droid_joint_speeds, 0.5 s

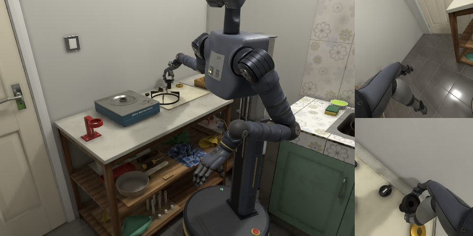R joints -34 44 82 52 55 -57 -26, 50 -864 69, 1 -1 -100, 50 -87 2, 54, tips 16 11 124, 24 79 126, 6 79 125, -10 40 61, -21 39 55. L joints -33 8 24 140 26 -74 -9, 304 319 67, 0 0 -100, -100 0 0, 96, tips 15 12 123, 21 -106 124, 4 -106 125, -13 -107 122, -28 -104 102. Torso joints 753. Base. Camera 706 1047 729, -32 -84 -44, -93 36 -2

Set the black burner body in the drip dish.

[-0.07, 0.00, 0.06, 0.13, -0.01, -0.10, 0.09, 0.60, 0.000, 0.000, 0.000, 0.000, 0.000, 0.000, 0.000, 0.000, 0.000, 0.000, 0.002, -0.007, -0.002, 0.001, -0.006, 0.00, 0.00, 0.00, 0.00, 0.01, 0.00, 0.00, 0.00, 0.000, 0.000, 0.000, 0.000, 0.000, 0.000, 0.000, 0.000, 0.000, 0.000, 0.000, 0.000, 0.000, 0.000, 0.000, 0.000, 0.000, 0.000, 0.000]
